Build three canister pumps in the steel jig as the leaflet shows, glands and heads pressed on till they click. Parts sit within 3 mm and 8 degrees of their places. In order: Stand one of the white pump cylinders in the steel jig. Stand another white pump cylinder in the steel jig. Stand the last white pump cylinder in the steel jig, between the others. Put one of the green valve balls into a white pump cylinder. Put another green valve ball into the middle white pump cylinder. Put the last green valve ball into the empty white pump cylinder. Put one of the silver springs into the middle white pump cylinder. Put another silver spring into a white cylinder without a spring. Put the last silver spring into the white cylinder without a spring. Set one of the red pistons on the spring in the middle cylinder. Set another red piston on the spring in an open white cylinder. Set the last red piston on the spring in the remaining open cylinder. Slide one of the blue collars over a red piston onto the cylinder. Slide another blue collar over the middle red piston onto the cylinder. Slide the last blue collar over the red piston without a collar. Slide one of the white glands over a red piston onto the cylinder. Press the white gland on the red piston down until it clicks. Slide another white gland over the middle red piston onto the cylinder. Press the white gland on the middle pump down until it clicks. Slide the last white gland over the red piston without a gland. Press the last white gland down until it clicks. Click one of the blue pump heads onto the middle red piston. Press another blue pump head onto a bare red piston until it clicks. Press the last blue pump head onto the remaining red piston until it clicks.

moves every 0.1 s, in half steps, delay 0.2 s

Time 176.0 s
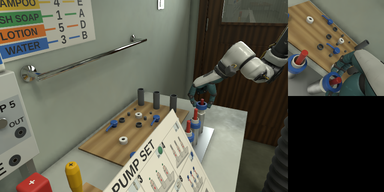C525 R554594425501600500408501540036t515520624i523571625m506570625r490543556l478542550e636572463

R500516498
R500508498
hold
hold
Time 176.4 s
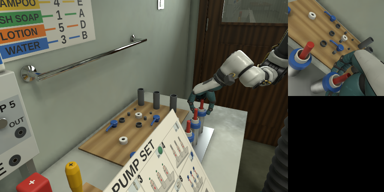C525 R554600425501600500408501540036t515520624i523571625m506570625r490543556l478542550e639573462

Rt502512498
hold
hold
Rt501506499i500497499m500497499
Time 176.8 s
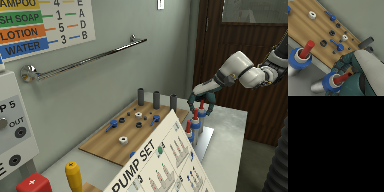C525 R554600425500600500408500540036t515520624i523571625m506570625r490543556l478542550e639573462

Rt499500500i500499500m500501500
Rt499498500i500502500m500502500
Rt499496500i500504500m500504500
Rt500491500i500510500m500511500r500499502l500499501
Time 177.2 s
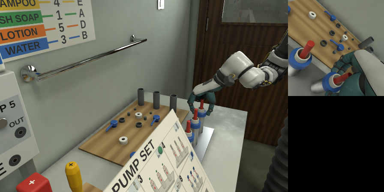C525 R554600425500600500408500540038t515519625i524572625m506571625r490543556l478542550e639573462

Rt500493500m500509500r500497503l500499503
Rt500496500i500506500r500499505l501498506
Rr500499503l501499504
R501492496t500501500r499501505
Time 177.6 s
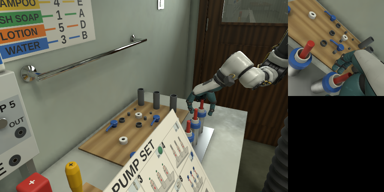C525 R554600425500600500408500540055t515511625i524581626m506581625r490541558l478541552e639573462

R501480494501500502500r500499505l500500502
R501460490501496502500r500499505
R499440487502490500500
R486422484500482500500l500500502
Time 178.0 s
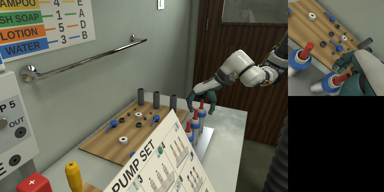C525 R554598425499600500408499540055t515512625i524582625m506581625r490541564l479540556e639573461

R470412482500476500500
R447420482500474500500
R425442487500474498500l501500501
R415480501500474498500
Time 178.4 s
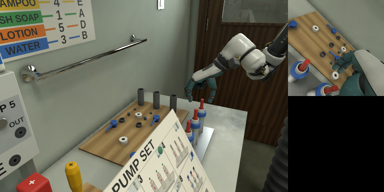C525 R550583422499600500404499528055t515512625i524582625m506581625r490540566l478540559e629571465

R419522519500474500500
R437556536500474500500
R456576544500474502500
R475584551498474501500
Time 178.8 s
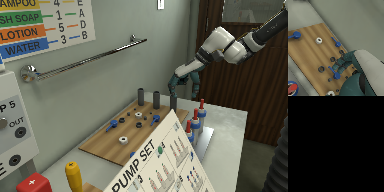C525 R534582424500600501401500510055t515512625i524582625m506581625r490540566l479539559e610555480

R491590553498474501500
R500588556500474502500
R510590558500472500500
R513582553500474500500
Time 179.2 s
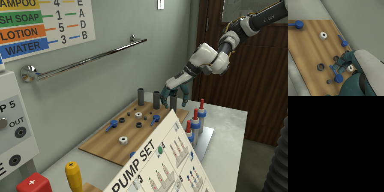C525 R529598434500600501400500492055t515512625i524582625m506581625r490540566l479539559e608536494

R515568547500478500500
R514550533500482502500
R509528521500486500500
R506514510500492500500
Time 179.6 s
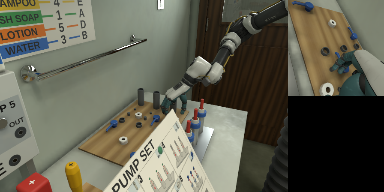C525 R532614444500600501403500476055t515512625i524582625m506581625r490540566l479539559e613534497

hold
hold
hold
R500506498t500505500i500495500m500495500
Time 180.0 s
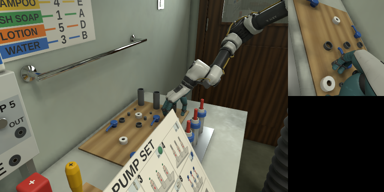C525 R533617447499600501404500471055t515512625i524582625m506581625r490540566l479539559e614534498

R500514498498500500500
R502520499i500495500m500495500
R501516496t500504500i500495500m500495500
R501514496t500504500i500495500m500495500
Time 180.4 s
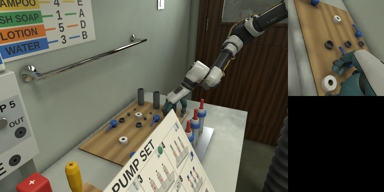C525 R533619447500600500404500471047t515516625i524578625m506577625r490540566l479539559e616537497

R500508498t500504500i500495500m500495500
R500504498t500505500i500495500m500495500
Rt500505500i500495500m500495500
Rt500505500i500495500m500495500
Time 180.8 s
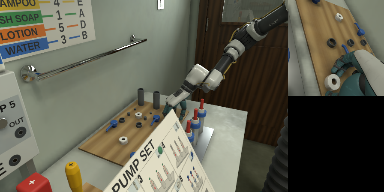C525 R533622446500600500404500471037t515520625i524572625m506572625r490540566l479539559e619542494

Rt500505500i500495500m500495500
Rt500501500i500494500m500497500
Rt501506499i500497499m500498499
Rt501516496i499494498m500494497r500500497l500500498
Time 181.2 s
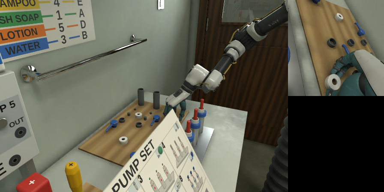C525 R533622446500600500404500471028t515524625i524567626m506567626r490540566l479539559e619543494

Rt503526492i498491497m500490496
Rt503526492i498489497m500489496r500500497l500500497
R502496500t503525492i498487496m499488495r500500497
Rm499487495r500500497l501501498
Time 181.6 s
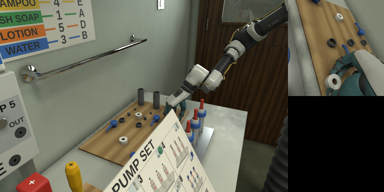C525 R533622446500600500404500471025t515526624i524566625m506566625r490540564l479540557e619543494

Rr500500497l501501498
Rr500500497l500501498
hold
Rm500488496r500501497l500500498
R500490498
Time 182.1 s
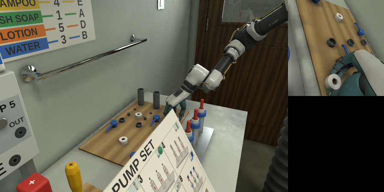C525 R533622447500600500404500471025t515526624i524566625m506566625r490540560l479541554e619542495

R501480496t502525492l500501498
R500462485
R501446471500502498500r499501499
R502432453
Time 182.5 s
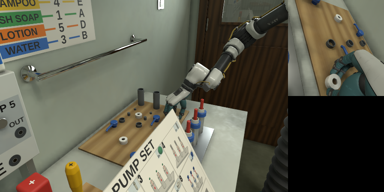C525 R533620446500600500404500471025t515526624i524566625m506566625r491541557l479541552e618540496

R501422438
R501420430m500488495r500502499l500500499
R501420422
R502424420
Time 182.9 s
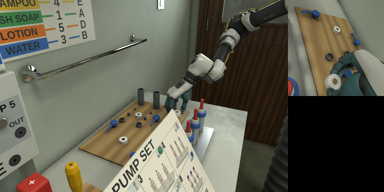C525 R533607437500600500404500472025t515526624i524566625m506566625r490542557l478542552e610530498

R502426418
R501428416
R502432412
R502438410
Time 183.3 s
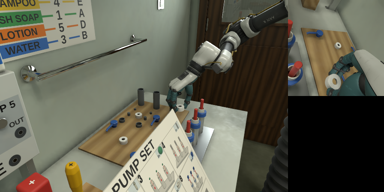C525 R533592422500600500404500472025t515526624i524566625m507566625r490543556l478542551e608537493

R501440407
R502448403
R503458400
R505482406
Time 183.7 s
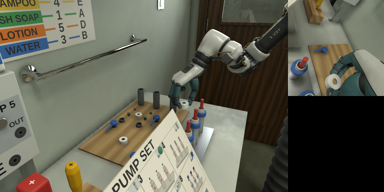C525 R533580405500600499404500472025t515526624i524566625m507566625r490543556l478542551e610564466

R504512429
R503528457
R502526484
R503514497
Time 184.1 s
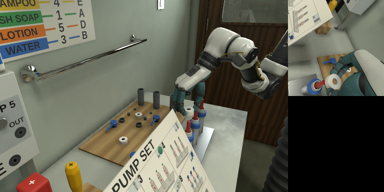C525 R534579388501600500404501472025t515526624i524566625m507566625r490543556l478542551e612575430

R502506499
hold
Rt504525492
hold
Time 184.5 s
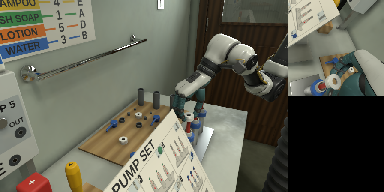C525 R533582387501600500404501472025t515526624i524566625m507566625r490543556l478542551e615576427

hold
R504498499
R506500500501500502500
R506502500
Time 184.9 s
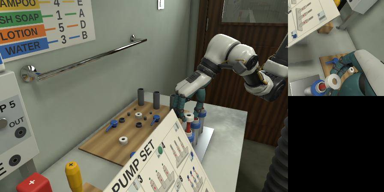C525 R533582387501600500404500472025t516526624i524566625m507566625r490543556l478542551e615576427

R504502499
R502504499
R502508499
R502514499
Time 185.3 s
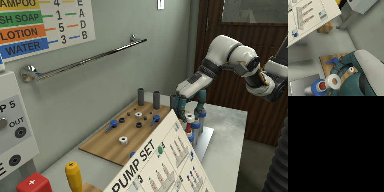C525 R534583387500600500404500472025t516526624i524566625m507566625r490543556l478542551e617576427

R502520499
R502528500
R502536500
R502540500
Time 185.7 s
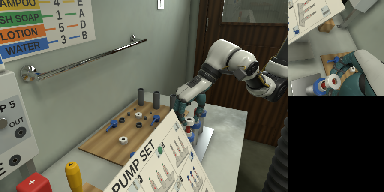C525 R534587387500600500404500472025t516526624i524566625m507566625r490543556l478542551e618577428

R502536499
R502524499
R502516499
R500510500
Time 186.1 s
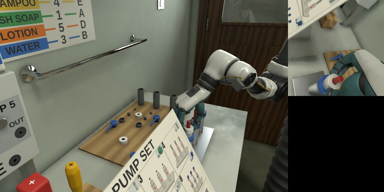C525 R534594387500600500404500472025t516526624i524566625m507566625r490543556l478542551e621577429

R500510500t502525492
R502512500
R502514499
R502518499
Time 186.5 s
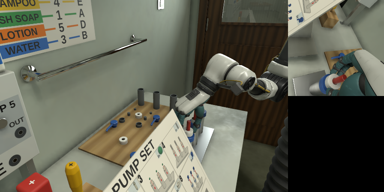C525 R534596387499600500404499472025t516526624i524566625m507565625r490543556l478542551e622578430

R502520499
hold
R504516501
R504508501
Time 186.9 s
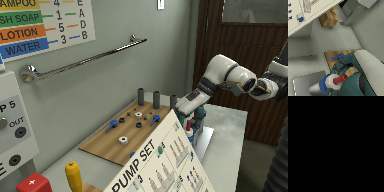C525 R534597387498600500404498472025t515525624i524565625m506565624r490543556l478542551e623578430

R504500501
R502498499
R502498499
R502498499
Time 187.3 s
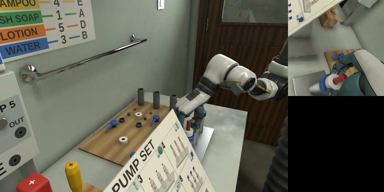C525 R534596387499600500404499472025t515525624i524565625m506565625r490543556l478542551e622578430

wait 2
R502492499
R502482499
R502464499498500500500
R502448500
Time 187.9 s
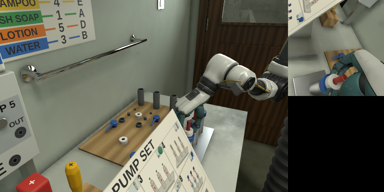C525 R534596387500600500404500472025t515525624i524565625m507565625r490543556l478542551e622578430

R502440500
R502444499
R500456498
R500474498
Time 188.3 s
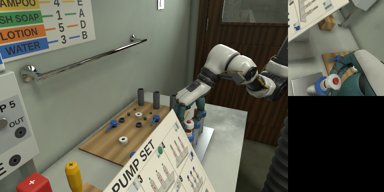C525 R534588387500600499404500472025t515525624i524565625m507565625r490543556l478542551e619577429

hold
R502494499
hold
hold
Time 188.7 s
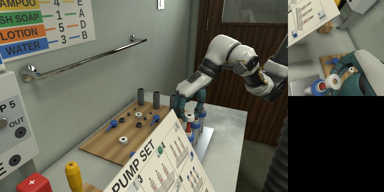C525 R534582387500600500404500472025t515525624i524565625m507565625r490543556l478542551e616576428

hold
R502498499
R502500499502500499500
R502502499t501526492i498489497m499489496
R502502499
R502504499
R502508499
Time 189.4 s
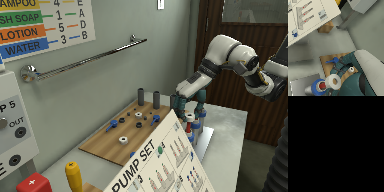C525 R534583387501600500404501472025t515526624i524565625m506565625r490543556l478542551e616576427

R502514499
R502518499
R502526500
R502534500
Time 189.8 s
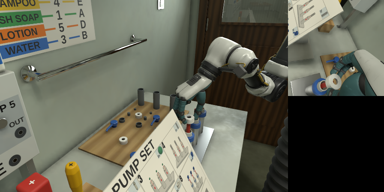C525 R534585387501600501404501472025t514526624i523566625m506566625r490543556l478542551e617576427

R502536500
R502534499
R502522499
R502514499
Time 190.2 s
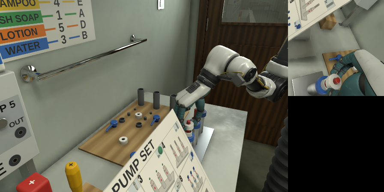C525 R534592387501600501404501472025t514526624i523566625m506566625r490543556l478542551e620577429

R502506499
hold
hold
hold
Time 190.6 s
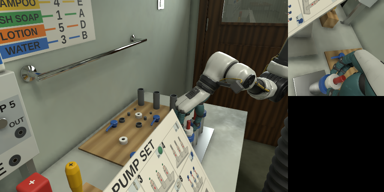C525 R534595387501600501404501472025t514526624i524566625m506566625r490543556l478542551e621578429

Rt501515496i499492498m500493498
Rt500503500i500499500m500499500
Rt500498500i500502500m500502500
Rt500496500i500504500m500504500
Rt500493500i500508500m500507500r500499501l500499501
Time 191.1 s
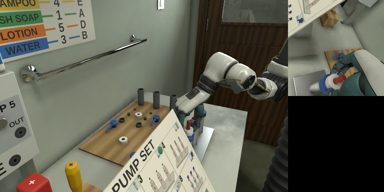C525 R534595387501600501404501472026t514525625i524566626m506567626r490543556l478542551e622578429

Rt501493500i500508500m500508500r500499502
Rt501496500i500505500m500505500r500498506l501498505
Rt501499500i500501500r500499504l501499504
Rm501499500r500498507l501498504
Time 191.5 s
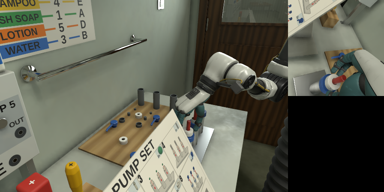C525 R534595387501600501404501472040t514519625i524574626m506574626r490542557l478541551e622578429

Rt500501500r500499505l500499504
Rl500500504
R500496500500500502500r500500502
hold
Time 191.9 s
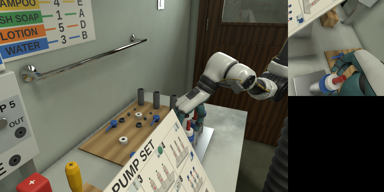C525 R534595387501600501404501472042t515518625i524575626m506575626r490540564l479539557e622578429

R501496502
R502496500
hold
hold
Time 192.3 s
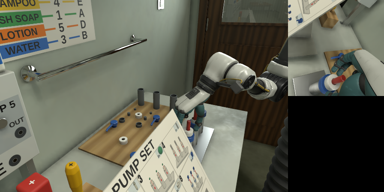C525 R534595387500600500404500472041t515519625i524575626m507575626r490540566l478539559e622578430

Rt500506500i500494500m500494500
hold
Ri500494500m500494500
Rt500505500i500494500m500494500
Rt500505500i500494500m500494500
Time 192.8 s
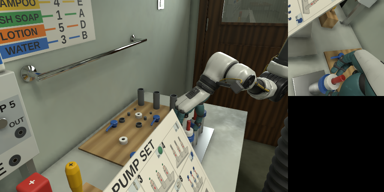C525 R534595387500600500404500472033t515522625i524571626m507570626r490540566l478539559e622578430

Rt500500499i500498500m500497500
Rt501511497i499495498m499496497r500500499
Rt502522493i498490496m499491495r500500497l501500498
Rt503532489i498485495m499486494
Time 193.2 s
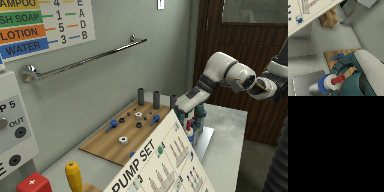C525 R534595387500600500404500472028t515524625i524567626m507566626r490540566l478539559e622578430

Rr500500497l501500497
Rt503529490r500500497
Rl501500498
Rr500500497l500500498
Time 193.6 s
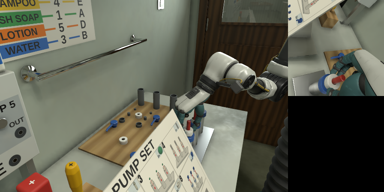C525 R534595387500600500404500472025t515526624i524566625m506566625r490540563l479539557e622578430

hold
Rr500500497l500500498
hold
R502500499498500501500r500501498l500501498
R502502499
R502506499
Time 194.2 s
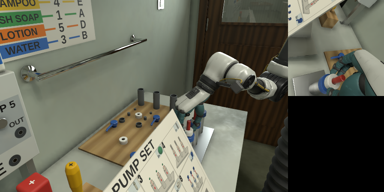C525 R534595387500600500404500472025t515526624i524566625m506566625r491540558l479540554e622578430

R502508499r499501499l500501499
R502512499
R502516500
R502520500r500501499l500501499
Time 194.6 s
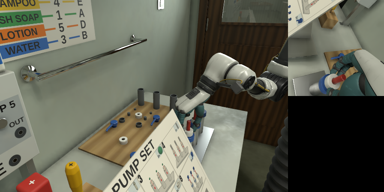C525 R534596387499600499404499472024t515526624i524566625m506566625r490541557l478541552e622578431

R502524499
R502524499
hold
R502512500
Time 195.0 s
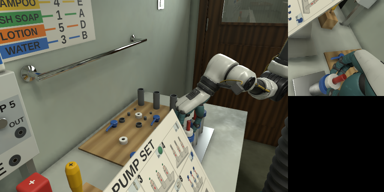C525 R534596387498600499404498472024t515526624i524566625m506565625r490542556l478542551e623578431

R502502500
R502498499
R502498499
R502498499
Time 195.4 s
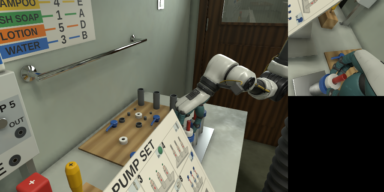C525 R534596387499600499404498472024t515526624i524566625m506565625r490542556l478542551e622578431

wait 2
Rt502518495i498491498m500492497r500501500
Rt500503500i500498500m500498500r500501500
Rt500498500i500502500m500502500r500499500
Rt500496500i500504500m500504500r500499500
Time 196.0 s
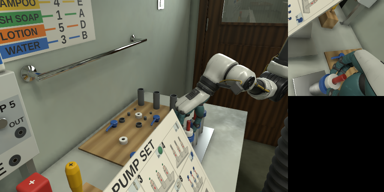C525 R534596387499600499404499472025t515526624i524566625m506565625r490542556l478542551e622578431

Rt500493500i500508500m500508500r500499501l500499501
Rt500493500i500509500m500509500r500499502l500500503
Rt500496500i500505500m500506500r500499506l500499504
Rr500499504l501498506
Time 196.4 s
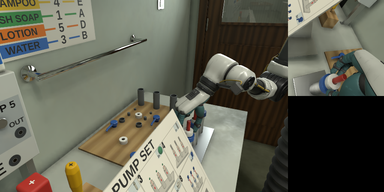C525 R534596387499600499404499472033t515522624i524570625m506570625r490542556l478542551e622578431

R500492498r499501505
R500480500502500499500r500500505l500499502
R496464501t501501500l500500502
R489444503i499500500
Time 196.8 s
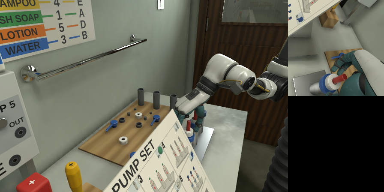C525 R534596387499600499404499472043t514518624i524575625m506576625r490541561l478540557e622578431

R482432506
R479430509
R483442508l501499501
R488458505
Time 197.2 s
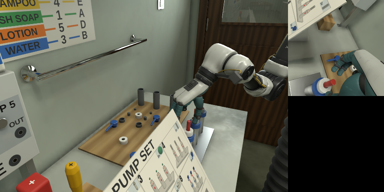C525 R532587388500600500404500472042t515518624i524575625m506576625r490540566l478540559e616576430

R496474501
R500488500
hold
hold
